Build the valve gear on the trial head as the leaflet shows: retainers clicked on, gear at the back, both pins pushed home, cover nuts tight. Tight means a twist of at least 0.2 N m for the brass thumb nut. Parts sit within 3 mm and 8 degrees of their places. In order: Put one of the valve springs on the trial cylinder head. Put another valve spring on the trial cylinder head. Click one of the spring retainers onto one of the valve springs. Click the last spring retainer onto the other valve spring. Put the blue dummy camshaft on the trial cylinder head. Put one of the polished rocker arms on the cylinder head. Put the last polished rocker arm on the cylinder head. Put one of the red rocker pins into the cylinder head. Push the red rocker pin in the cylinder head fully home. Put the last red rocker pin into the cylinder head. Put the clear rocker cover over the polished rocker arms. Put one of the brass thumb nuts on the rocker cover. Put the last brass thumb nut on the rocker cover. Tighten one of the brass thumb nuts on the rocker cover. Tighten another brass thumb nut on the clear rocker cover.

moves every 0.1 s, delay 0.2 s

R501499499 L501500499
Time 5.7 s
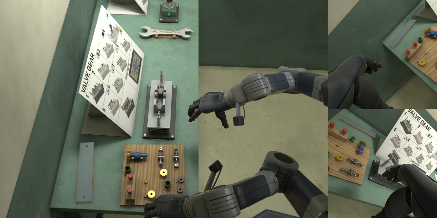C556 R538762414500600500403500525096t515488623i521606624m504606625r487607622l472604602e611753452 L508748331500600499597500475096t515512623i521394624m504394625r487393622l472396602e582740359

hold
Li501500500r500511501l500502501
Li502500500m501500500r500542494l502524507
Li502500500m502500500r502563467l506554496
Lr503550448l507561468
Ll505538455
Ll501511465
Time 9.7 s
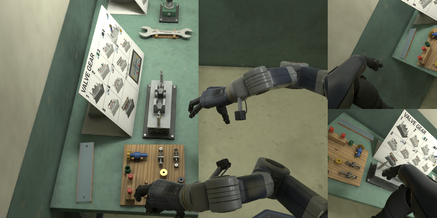C556 R538755414500600500403500525096t515488623i523606624m506606625r490540566l479539560e611747452 L499728329475595480583510445096t515512623i523394624m506394625r490460566l479461560e572737351

L491483501481521511500e482510477
L493486502479523510500e482510476
L494489503477524509500e483510474
L495493505475526509500e484510471
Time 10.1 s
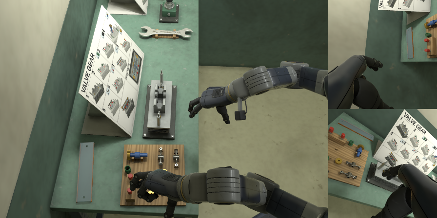C556 R538755414500600500403500525096t515488623i523606624m506606625r490540566l479539560e611747452 L494720329452581465560500420096t515512623i523394624m506394625r490460566l479461560e565742341

L495496507475527508500e485510469
L495495509478526509500e483508466
L495487512486524511500e481504464
L497480514496522511500e481499463
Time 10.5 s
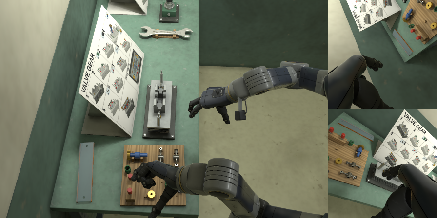C556 R538755414500600500403500525096t515488623i523606624m506606625r490540566l479539560e611747452 L490717333428558462526472408096t515512623i523394624m506394625r490460566l479461560e558746327

L501475515503519510500e482496464
L507476516505518509500e483495462
L512480516506518507500e486495462
L516486514506518504500e489494461
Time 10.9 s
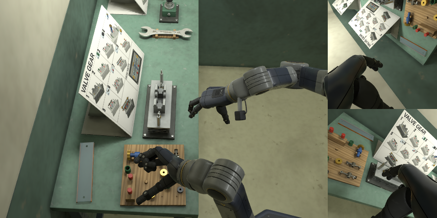C556 R538755414500600500403500525096t515488623i523606624m506606625r490540566l479539560e611747452 L489707341412545486501471404096t515512623i523394624m506394625r490460566l479461560e550745311

L518494510505515499500e491493457
L516504502505510493500e494492453
L511513491505503487500e498491451
L505520482505496482500e502491452
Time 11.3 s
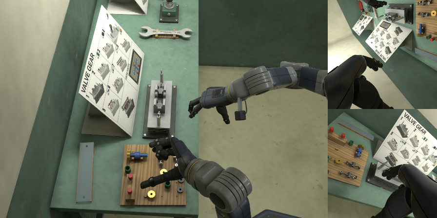C556 R538755414500600500403500525096t515488623i523606624m506606625r490540566l479539560e611746452 L496706347412546508480477405096t515512623i523394624m506394625r490460566l479461560e547742292

L501523476505491480500e505490453
L501525472505488479500e509490455
L503526471505487478500e512491458
L506526471505486478500e515491461
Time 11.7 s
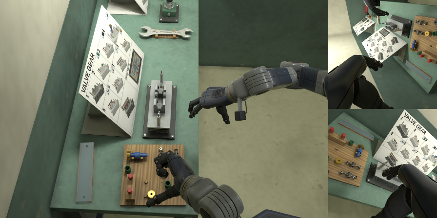C556 R538755414500600500403500525096t515488623i523606624m506606625r490540566l479539560e611747452 L498717337428570503486490401096t515512623i523394624m506394625r490460566l479461560e550738271

L507526471504486479500e517491463
L508525471504486479500e518491467
L509523472505485480500e519492470
L510520474504485482500e519492474
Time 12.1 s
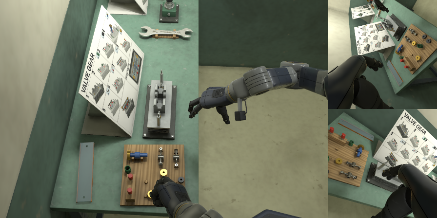C556 R538755414500600500403500525096t515488623i523606624m506606625r490540566l479539560e611746452 L502730324455589496506499400096t515512623i523394624m506394625r490460566l479461560e558734254

L510518476504486483500e518492478
L510516479504487484500e517493480
L510514481504489486500e516494483
L509511484503490488500e514495487
